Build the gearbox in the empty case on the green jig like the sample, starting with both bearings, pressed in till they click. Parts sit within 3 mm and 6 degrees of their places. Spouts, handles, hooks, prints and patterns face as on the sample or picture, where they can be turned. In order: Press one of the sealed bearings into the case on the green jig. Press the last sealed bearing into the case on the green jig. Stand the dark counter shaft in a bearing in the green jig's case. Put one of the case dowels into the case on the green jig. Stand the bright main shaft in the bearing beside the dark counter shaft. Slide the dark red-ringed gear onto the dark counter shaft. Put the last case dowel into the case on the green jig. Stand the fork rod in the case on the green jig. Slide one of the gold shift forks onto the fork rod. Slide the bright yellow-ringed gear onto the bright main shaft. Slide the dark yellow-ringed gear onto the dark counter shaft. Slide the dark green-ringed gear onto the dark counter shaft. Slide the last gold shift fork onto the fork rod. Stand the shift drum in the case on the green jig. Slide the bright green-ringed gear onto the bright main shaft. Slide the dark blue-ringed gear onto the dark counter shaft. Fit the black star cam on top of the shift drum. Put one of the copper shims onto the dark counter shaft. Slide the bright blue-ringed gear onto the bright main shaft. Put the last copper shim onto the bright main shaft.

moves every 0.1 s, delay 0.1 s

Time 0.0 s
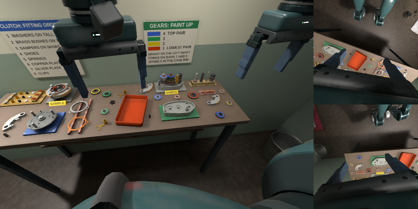C544 R566542324500600501404500473110e620506275 L478544306499600499404499474110e410501278

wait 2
R502502500500502500500
R506505500500505500500
R510509499500508501500e506510495
R512513499499511501500e508512493
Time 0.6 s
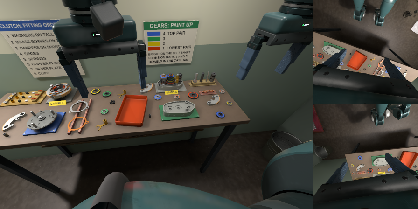C544 R569544324500600500402500480110e622508274 L478544306499600499404499474110e410501278

R513517499499514501500e509517494
R513521498498515501500e510522495
R511525497498516501500e510526496
R508528497498517502500e508528498
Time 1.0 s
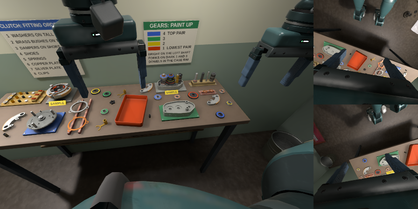C544 R574553323498600498400498502110e626518272 L478543306500600499404499474110e410501278

R504531497497517502500e507530500
R498533498497516502500e505532503
R492533498497515501500e503533507
R486532497497514500500e499533511
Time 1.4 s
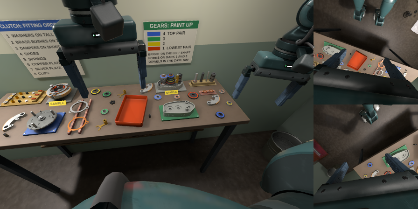C544 R574567322494600495404495527110e628532273 L478544306499600499404499474110e410501278

R481530497498512500500e496532516
R477528498498509500500e493531519
R473525499499508499500e491525521
R472520499500507498500e489520522
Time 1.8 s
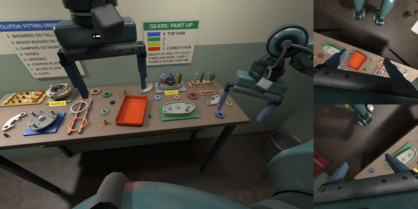C544 R564579321493600493409497542110e625545281 L478544306499600499404499474110e410501278

R471517497501505498500e486517523
R472514497502503498500e486513522
R476511498502503498500e486510520
R479508498503502498500e487505518
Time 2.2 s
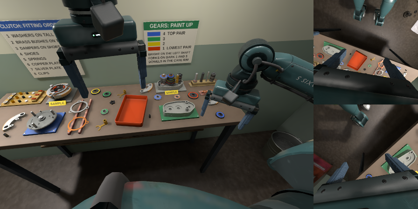C544 R552586320497600496412499548110e619551290 L478544306499600499404499474110e410501278

R482506497503501498500e487504516
R485504498502501498500e489503514
R490503499502501498500e493500510
R494502499e497500505
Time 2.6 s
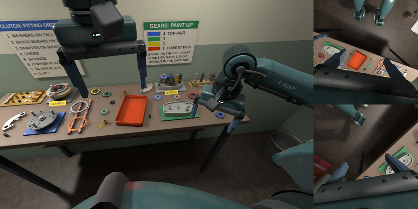C544 R546588320500600499413500549110e615552295 L478544306499600499404499474110e410501278

Re498499502
R499500500
hold
hold
hold
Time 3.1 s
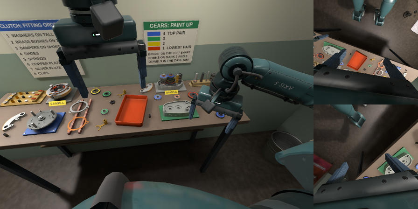C544 R545588319500600500413500549110e614552297 L478543306499600499404499474110e410501278

B504498498
B512492494
B523484489
B533477485
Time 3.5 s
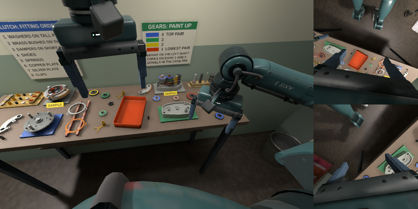C544 R545588320500600500413500549110e613552297 L478543306500600500404500474110e410501276

B540472481
B546468478
B549466476
B549466476
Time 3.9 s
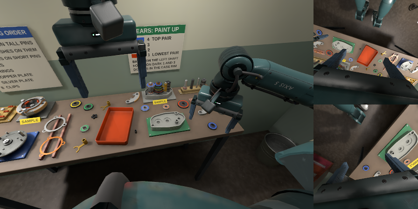C544 R545588319500600500413500549110e614552297 L478544306499600499404499474110e410501277

B547467477
B543470480
B537475483
B528481487
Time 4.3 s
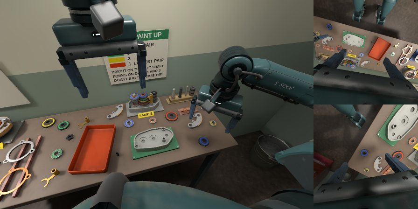C544 R545588319500600500413500549110e614552297 L478544306499600499404499474110e410501277

B518488491
hold
hold
hold
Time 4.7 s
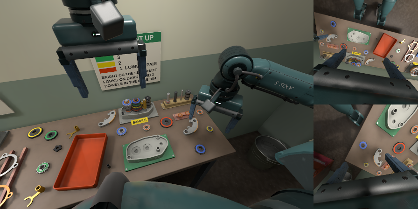C544 R545588320500600500413500549110e614552297 L478543306499600499404499474110e410501278

hold
hold
hold
hold
R502504506500503500460 L495505505500500500460
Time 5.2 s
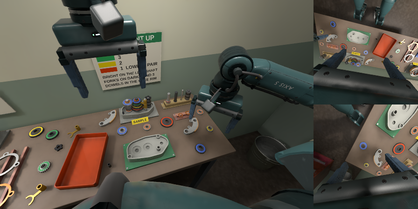C544 R545588319500600500413500549110e614552297 L478543306499600499404499474110e410501278

R504508514501508500460 L488512512500499500460
R506512522502512499460 L479521521500498500460
R507515528502515498460 L472528528500497500460
R507517531502517499460 L468532532500497500460
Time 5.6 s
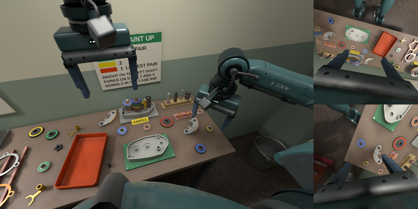C544 R547591325501600501418500558088e614553297 L473548311499600499404499472092e407505278

R508517531502517499467 L467533533500497500462
R509517530502517498500 L467533533
R508516530502516498500 L468533532501497500500e492517501
R508517531502516498500 L469535530501497501500
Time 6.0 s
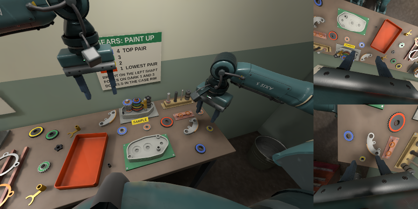C544 R551599340504600503438500579047e611556299 L458564327500600499405500468052e400516279

R508517530502516498500 L472536528500497501500
R508517529502517498500 L475538526500497500500
R508518529502517498500 L476540523
R507518529502516498500 L480541519501498500500
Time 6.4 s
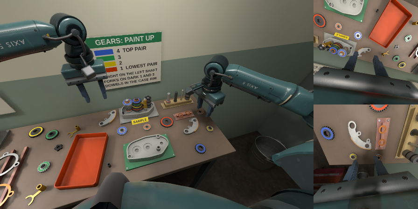C544 R554607353508600504460500592046e606560303 L446581339500600499407499464045e399525281

R507519527501516498500 L483544517501497500500
R506516521501513498500 L488545513500497500500
R504513514501510498500 L491545509500498501500
R502507507 L495534505501498500500
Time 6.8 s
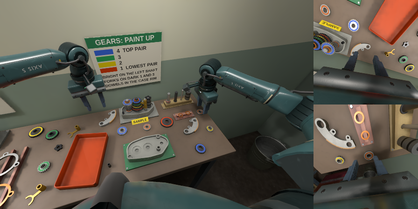C544 R557614363512599503480500598046e601563306 L439600345500600498408499460045e400536283

R501502502501501500500 L498523502
L499512501
L501504500
hold
